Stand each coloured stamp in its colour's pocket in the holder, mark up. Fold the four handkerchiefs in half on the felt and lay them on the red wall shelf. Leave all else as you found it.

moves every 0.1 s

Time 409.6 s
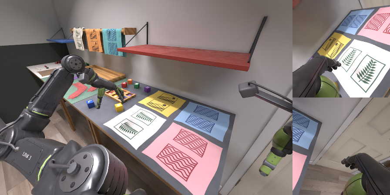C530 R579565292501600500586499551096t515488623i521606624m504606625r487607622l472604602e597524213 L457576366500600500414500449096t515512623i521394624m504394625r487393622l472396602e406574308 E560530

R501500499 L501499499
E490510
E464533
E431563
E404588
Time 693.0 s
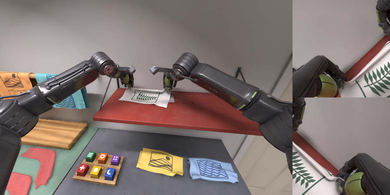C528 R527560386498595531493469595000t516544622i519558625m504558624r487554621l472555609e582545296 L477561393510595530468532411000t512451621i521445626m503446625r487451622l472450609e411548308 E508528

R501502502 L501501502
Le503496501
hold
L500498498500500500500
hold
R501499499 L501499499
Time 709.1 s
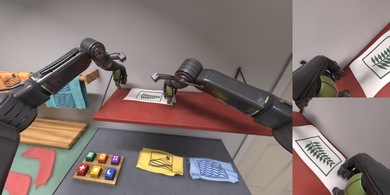C528 R527567374498598521491479597030t515524624i521569625m504569625r487570622l473571609e589546294 L467556390505599513466514407030t515476625i521431625m504430626r487430621l473428609e413544308 E508528

R504500501
R506500503501499500500
R506500503t499500501
R506500503500499500500
R505500503500499500500
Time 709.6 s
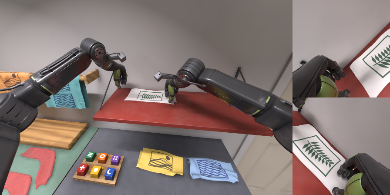C528 R529567376497598521489479597030t515524624i521569625m504569625r487570622l473571609e589547294 L467556390505599513466514407030t515476625i521431625m504430626r487430621l473428609e413544308 E508528

R505500503500499500500
R506500503500498500500
R505500502
hold
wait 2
R501498499 L500498498
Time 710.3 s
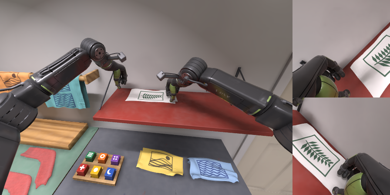C528 R531567378497598520488479597029t515525625i521569625m504569625r487570622l473571609e590547294 L467556390505599513466514407030t515476625i521431625m504430626r487430621l473428609e413544308 E508528

R501495498 L501498497
R500490497501501500500 L502497495
R500485496 L502496493
R501483491500501500500t501500500 L504496488
R502483486i500501500m500501500r500501500l500501500 L506496482500499501500i500499500r500499500
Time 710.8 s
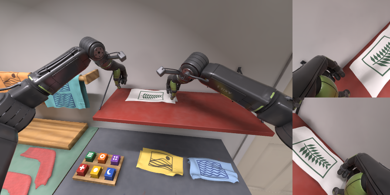C528 R531562376498598521489479597030t514524625i521569625m504569625r487570622l473571609e590544293 L468555387505599513466514407030t515476625i521431625m504430626r487430621l473428609e412543307 E508528

R504486479499501500500 L510497475e494495496
R505490473498502500500t500499499 L514498468t500501500l500499500
R507493467498502500500 L516498462499500500500
R507495463497501499500t500499500i500501500m500501500r500501500l500501500 L517498459m500499500r500499500
R508495462497501499500 L517499459l500499500
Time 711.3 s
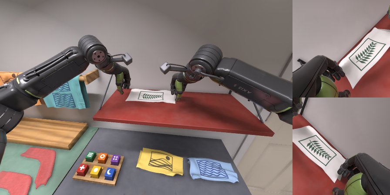C528 R533557363498598518491481598032t515523624i521570625m504570625r487570622l473572609e597541288 L474555372504599513467513407032t515477625i521430625m504430626r487429622l473427609e407542304 E508528

R507494462497501500500t500499500 L518500458498501501500t500501500i500499500
R507496462497501500500 L517500458
R507498462497501500500 L517500458498500500500e501494499
R508499461497500500500 L516503459e502493499
R508501460497500500500 L515505458498500501500e503493500
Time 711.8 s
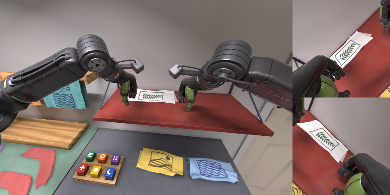C528 R537556340499599513493486599034t515522624i521571625m504571625r487571622l472573609e606539281 L484555348504599510467511406033t515477625i521429625m504429626r487429622l473427609e406539303 E508528

R508505460497500499500 L514507458e504495501
R507507461497500499500 L513508459498500500500e505494501
R506507465497500500500 L512509463e507496503
R506505470497500500500 L510507469498501501500e508495503
R504504478 L506505479e506497502
